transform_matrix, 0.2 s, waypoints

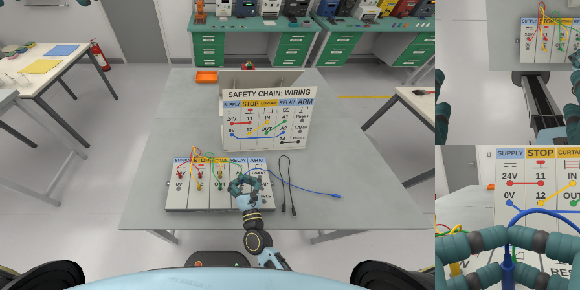R 407 -93 967, 99 13 -1, 13 -99 0, 0, tips 19 -6 109, 19 7 109, -19 11 108, -19 -11 108. L 468 272 1468, 0 0 -100, 0 -100 0, 112, tips 19 66 131, 19 -66 131, -19 -66 131, -19 66 131. Base. Head 0 53. Camera 127 1 1524, 61 0 -80, 0 -100 0
right matrix: 0.006 0.126 0.992 0.407 0.000 -0.992 0.126 -0.093 1.000 0.000 -0.006 0.967; gripper: 0.000; thumb: 0.019 -0.006 0.109; index: 0.019 0.007 0.109; middle: -0.019 0.011 0.108; ring: -0.019 -0.011 0.108
left matrix: 1.000 0.000 -0.002 0.468 0.000 -1.000 -0.001 0.272 -0.002 0.001 -1.000 1.468; gripper: 0.112; thumb: 0.019 0.066 0.131; index: 0.019 -0.066 0.131; middle: -0.019 -0.066 0.131; ring: -0.019 0.066 0.131
base: 0.000 0.000 0.000
head: 0.001 0.919

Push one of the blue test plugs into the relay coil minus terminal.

right matrix: 0.006 0.126 0.992 0.407 0.001 -0.992 0.126 -0.093 1.000 0.000 -0.006 0.969; thumb: 0.019 0.001 0.104; index: 0.019 -0.003 0.102; middle: -0.019 0.002 0.102; ring: -0.019 -0.001 0.101
left matrix: 1.000 0.000 0.000 0.468 0.000 -1.000 -0.001 0.272 0.000 0.001 -1.000 1.468
head: 0.006 0.913
